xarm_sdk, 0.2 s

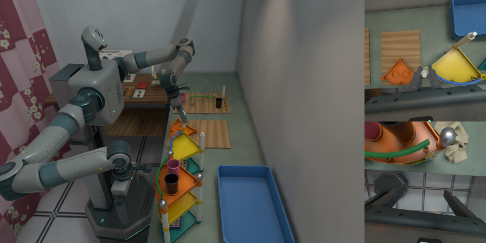R 384 -580 255, 0 0 -100, 0 -100 0, 128. L 514 -10 257, 30 6 -95, 17 -98 0, 21. Base. Camera 668 -1091 1031, -12 80 -59, 99 14 -2
right.set_servo_cartesian([383.6, -580.2, 255.5, -180.0, 0.1, 0.0])
right.set_gripper_position(850)
left.set_servo_cartesian([514.5, -10.2, 256.8, -179.8, -17.9, 9.9])
left.set_gripper_position(138)
base.move(0.0, 0.0, 0.0)

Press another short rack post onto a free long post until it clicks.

right.set_servo_cartesian([383.8, -579.7, 255.6, -180.1, 0.1, 0.0])
left.set_servo_cartesian([513.9, -9.8, 238.9, -179.8, -17.9, 9.9])
left.set_gripper_position(2)
base.move(0.0, -0.1, 0.0)
